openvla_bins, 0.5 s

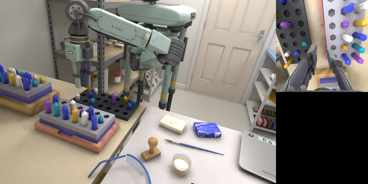R -212 -39 705, -9 88 46, -48 37 -80, 25. Base. Camera 1370, 9 -88 -47

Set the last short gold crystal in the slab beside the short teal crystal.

197 133 182 125 148 139 52 128 128 128
